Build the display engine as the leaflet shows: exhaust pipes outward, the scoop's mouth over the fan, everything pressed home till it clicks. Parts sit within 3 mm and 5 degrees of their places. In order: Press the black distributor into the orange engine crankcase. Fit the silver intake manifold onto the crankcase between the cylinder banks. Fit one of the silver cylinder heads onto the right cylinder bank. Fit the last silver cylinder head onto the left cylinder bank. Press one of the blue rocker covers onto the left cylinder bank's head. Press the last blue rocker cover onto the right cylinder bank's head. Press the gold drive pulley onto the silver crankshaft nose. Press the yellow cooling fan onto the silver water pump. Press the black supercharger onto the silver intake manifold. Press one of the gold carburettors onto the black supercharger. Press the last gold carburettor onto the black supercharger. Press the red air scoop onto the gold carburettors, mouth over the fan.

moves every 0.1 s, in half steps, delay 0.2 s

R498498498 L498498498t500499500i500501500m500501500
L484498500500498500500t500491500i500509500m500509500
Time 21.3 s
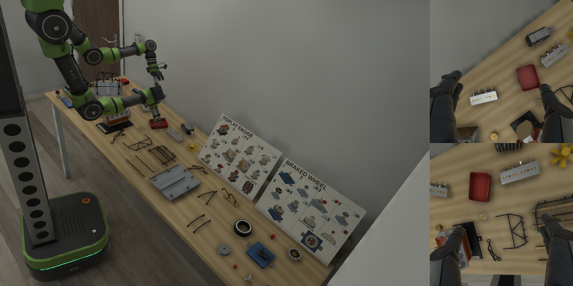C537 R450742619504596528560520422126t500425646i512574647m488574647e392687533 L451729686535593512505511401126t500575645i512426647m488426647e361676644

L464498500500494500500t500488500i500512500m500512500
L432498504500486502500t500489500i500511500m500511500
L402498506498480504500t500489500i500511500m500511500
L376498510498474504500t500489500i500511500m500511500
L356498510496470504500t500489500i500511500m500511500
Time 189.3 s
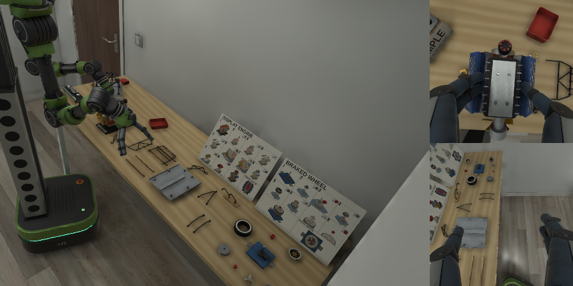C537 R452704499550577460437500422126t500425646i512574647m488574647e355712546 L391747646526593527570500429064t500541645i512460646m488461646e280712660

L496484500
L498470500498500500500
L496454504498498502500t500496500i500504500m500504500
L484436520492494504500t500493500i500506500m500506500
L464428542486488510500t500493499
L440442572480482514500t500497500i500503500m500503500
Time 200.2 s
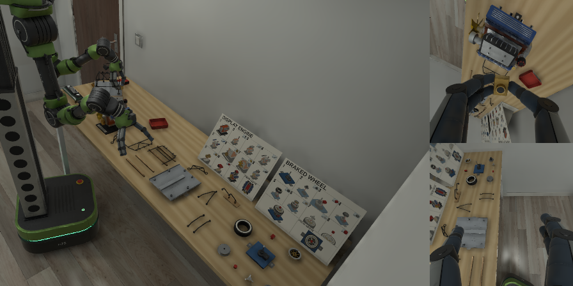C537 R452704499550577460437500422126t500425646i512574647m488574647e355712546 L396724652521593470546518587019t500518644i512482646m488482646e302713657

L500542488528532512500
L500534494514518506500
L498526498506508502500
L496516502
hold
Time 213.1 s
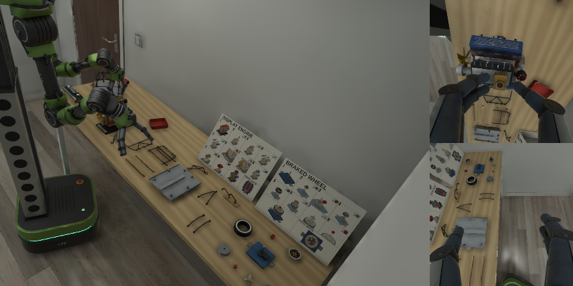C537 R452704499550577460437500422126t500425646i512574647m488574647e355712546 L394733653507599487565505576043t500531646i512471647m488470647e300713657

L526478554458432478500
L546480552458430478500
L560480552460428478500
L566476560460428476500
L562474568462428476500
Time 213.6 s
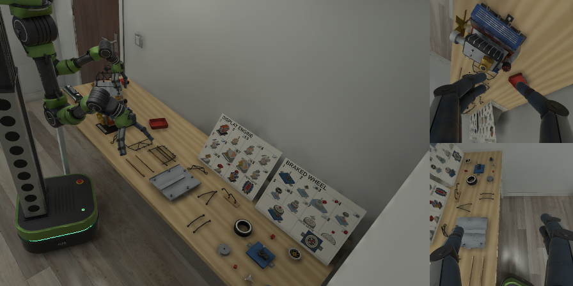C537 R452704499550577460437500422126t500425646i512574647m488574647e355712546 L399728663531589468528523593050t500534646i512467647m488467647e299713657

L550474578462428476500
L538474584462426478500
L528474592462426478500
L522474598462426476500
L514476604464426476500
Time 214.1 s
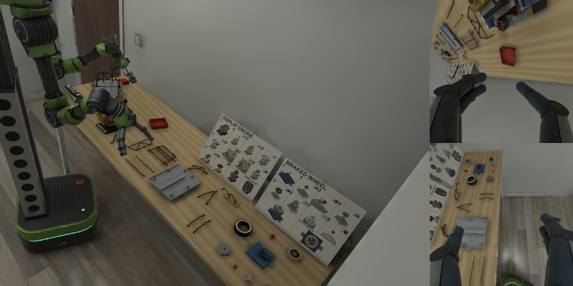C537 R452704499550577460437500422126t500425646i512574647m488574647e355712546 L413722680566570472479553583050t500534646i512467647m488467647e306713659

L508476606464426478500
L500476610464426478500
L494478614464426478500
L484482616466426478500
L476482616466424478500
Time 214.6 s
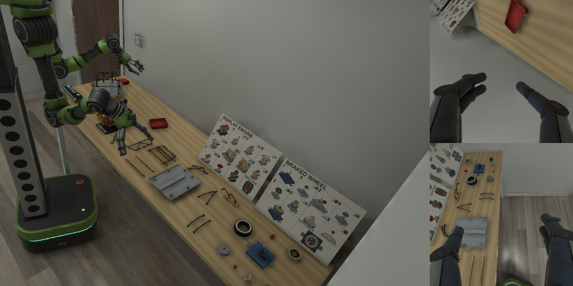C537 R452704499550577460437500422126t500425646i512574647m488574647e355712546 L416717702584553495455575549050t500534646i512467647m488467647e307713662

L466486616466424478500
L460488616466424478500
L450494614466424478500
L448496604466430480500
L460498572476450486500
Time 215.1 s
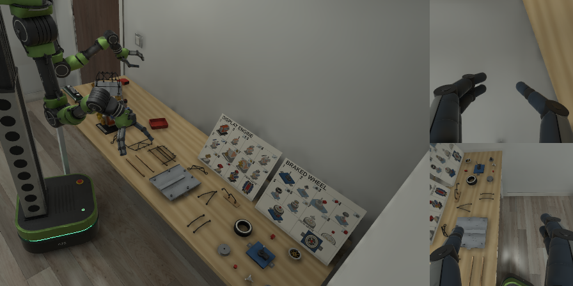C537 R452704499550577460437500422126t500425646i512574647m488574647e355712546 L409713731584542536457590495050t500534646i512467647m488467647e308712665

L478498536
hold
hold
hold
hold
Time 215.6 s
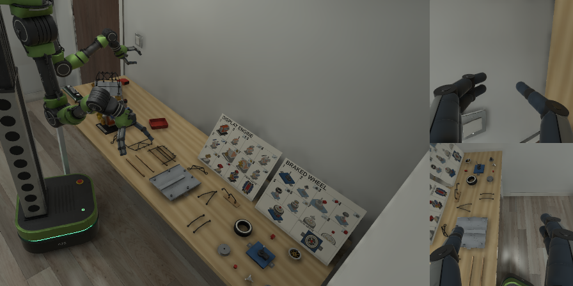C537 R452704499550577460437500422126t500425646i512574647m488574647e355712546 L404713741577541549466591477050t500534646i512467647m488467647e308712667

hold
L472502534488474492500
L448508568476448484500
L424514590468430478500
L416518590466426478500
L410524584466424478500
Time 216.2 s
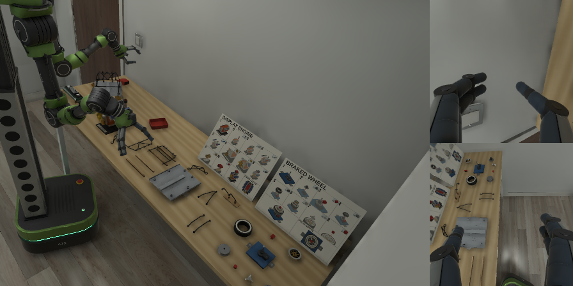C537 R452704499550577460437500422126t500425646i512574647m488574647e355712546 L398714748569542559476590464050t500534646i512467647m488467647e308712667

L408528576466424478500
L404534566466424478500
L402538558466426478500
L400544548464426478500
L400546540464426476500
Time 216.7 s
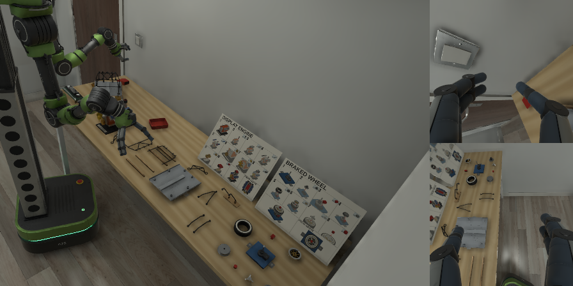C537 R452704499550577460437500422126t500425646i512574647m488574647e355712546 L378720765537551578519578440050t500534646i512467647m488467647e306712669

L402550532464424476500
L404554522466424476500
L406558512466426476500
L410560504464426476500
L414560498464426476500
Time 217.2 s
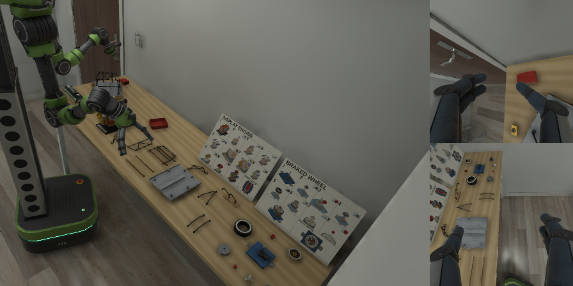C537 R452704499550577460437500422126t500425646i512574647m488574647e355712546 L356732773504568573565553446050t500534646i512467647m488467647e304712670

L418562490464426474500
L424564476464428474500
L428564462464428472500
L434562450464428472500
L442562446464428472500
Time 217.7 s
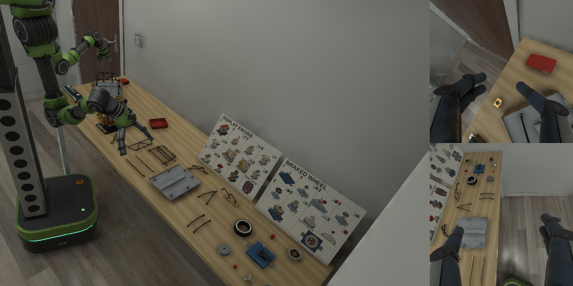C537 R452704499550577460437500422126t500425646i512574647m488574647e355712546 L338746771485587547594527481050t500534646i512467647m488467647e301713668

L450560452464428472500
L458558462464430470500
L462556476464430470500
L466558488464432468500
L474552500470442472500
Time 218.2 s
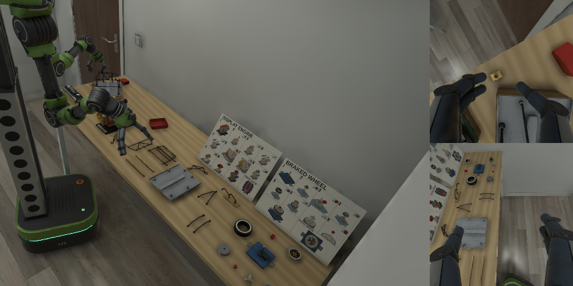C537 R452704499550577460437500422126t500425646i512574647m488574647e355712546 L327760760489599514595506530050t500534646i512467647m488467647e298713663

L480546506478454478500
L488534506488472488500
L494526504
L498516502498496498500
L498510500
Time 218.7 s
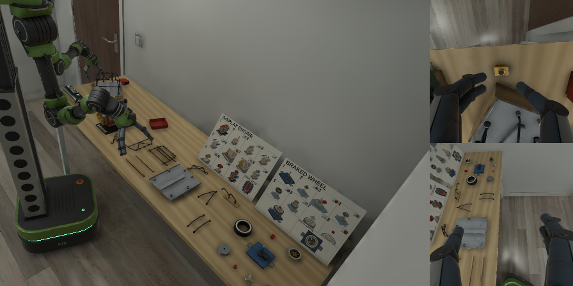C537 R452704499550577460437500422126t500425646i512574647m488574647e355712546 L322770759505600494579500562050t500534646i512467647m488467647e298713666

L498502500500500500500
hold
hold
hold
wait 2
L498500498
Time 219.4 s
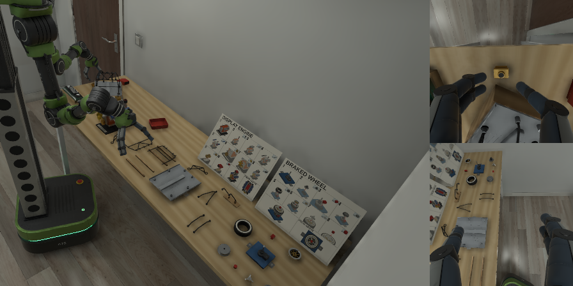C537 R452704499550577460437500422126t500425646i512574647m488574647e355712546 L322772760506600493578500562050t500534646i512467647m488467647e298713667

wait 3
L500508498500496500500
L500518498500490500500
L500530498500484500500
L498536498500480500500
L498538500500482500500
L498536500500484500500
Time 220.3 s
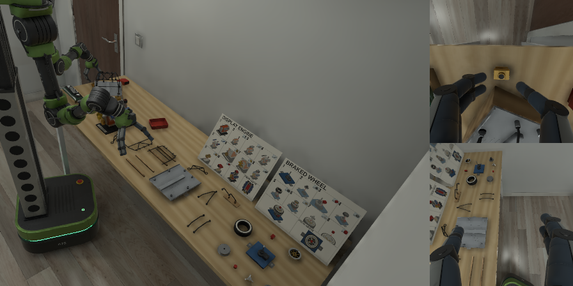C537 R452704499550577460437500422126t500425646i512574647m488574647e355712546 L323775759506600493575500566050t500534646i512467647m488467647e298713666

L498532500
L500526498t500499500m500501500
L500520498t500495499i500504500m500504499
L498512500t500498500i500502500m500502500
L498506500t500494498i500505499m500505499
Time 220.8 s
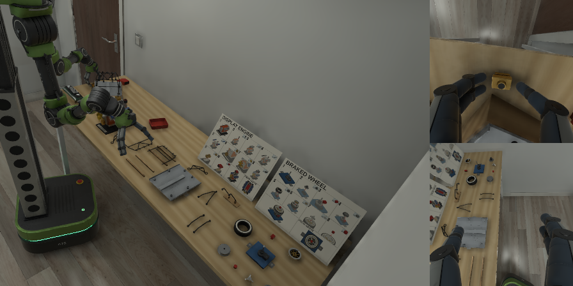C537 R452704499550577460437500422126t500425646i512574647m488574647e355712546 L323783759506600494568500573050t500534646i512467647m488467647e298713665

Lt500501500i500501500m500500501
Lm500499500
Lt500498501i500503500m500503500
Lt500496501i500504501m500505500
Li500504500
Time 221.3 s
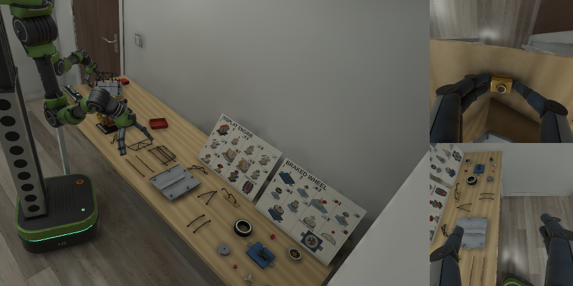C537 R452704499550577460437500422126t500425646i512574647m488574647e355712546 L323784759506600494568500573044t500531645i512470646m488470647e298713666

Lt500495500i500505500m500505500
Lt500494500i500505500m500505500
Li500505500m500505500
Lt500497499i500501500m500502499
Lt500491496i500506498m500507497
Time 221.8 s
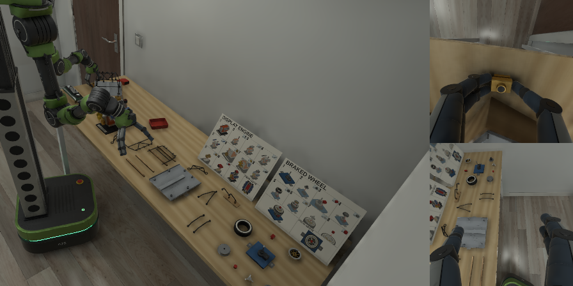C537 R452704499550577460437500422126t500425646i512574647m488574647e355712546 L323784759506600494568500573032t500524646i512476647m488476647e298713666

Lt500485494i500511497m500512496
Lt500484494i500512496m500514496
Li500513496m500515496
L498494500t500485495
L498488500
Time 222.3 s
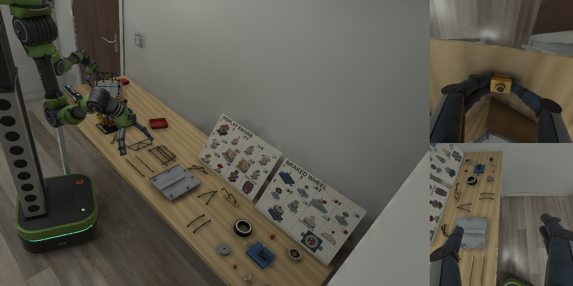C537 R452704499550577460437500422126t500425646i512574647m488574647e355712546 L323785759506600494568500573029t500522644i512476646m488476646e298713666

L498476500
L498468500
L498460500
L498458498
L498464498
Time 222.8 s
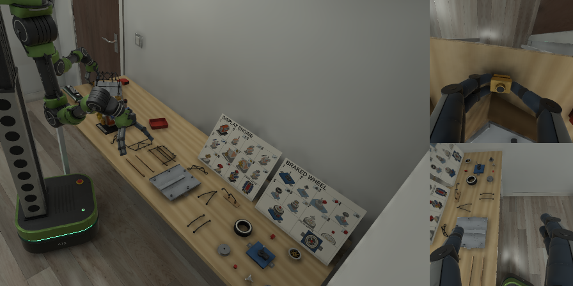C537 R452704499550577460437500422126t500425646i512574647m488574647e355712546 L323781759506600494568500573029t500522645i512477646m488476646e298713665

L498472498
L498484500
hold
hold
L500498500
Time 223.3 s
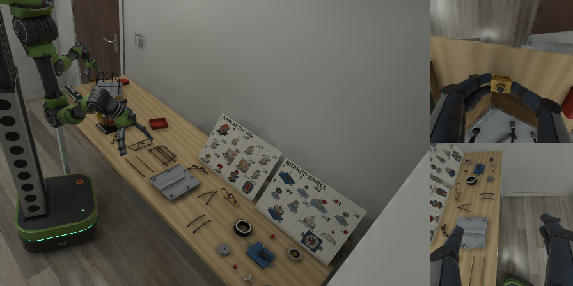C537 R452704499550577460437500422126t500425646i512574647m488574647e355712546 L322774759506600494568500573029t500522645i512477646m488476646e298713664

hold
L498494500t500489497i500510498m500511497
L498478500500502500500t500496499i500503499m500504499
L498454500500506500500t500499500i500501500m500502500
L498420498500514500500t500492498i500506499m500507499
L498392498500522500500t500485495i500512497m500512497
L500368498500528500500t500483494i500514496m500514496
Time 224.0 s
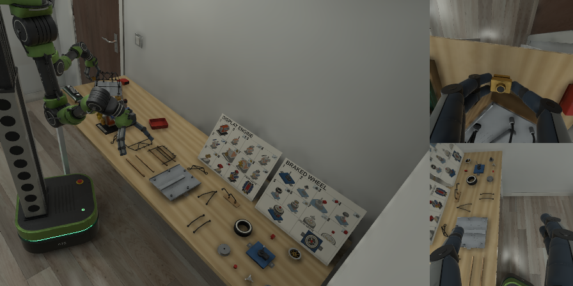C537 R452704499550577460437500422126t500425646i512574647m488574647e355712546 L323769759506600494570500572031t500523645i512476646m488476647e298713664

L502354496500532502500t500483494m500514496
L508350484500536502500
L518354464500540502500m500515495
L534374434498542500500
L550400406498542500500
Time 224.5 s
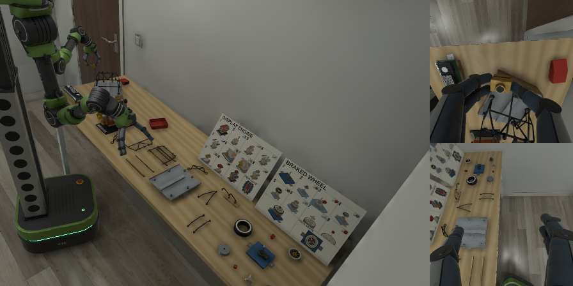C537 R452704499550577460437500422126t500425646i512574647m488574647e355712546 L323740758504600494584500554029t500522645i512477646m488476647e299712671

L564434382498542500500
L572462368498542502500
L574484362498544502500
L576494360498546500500
L576500360498546500500
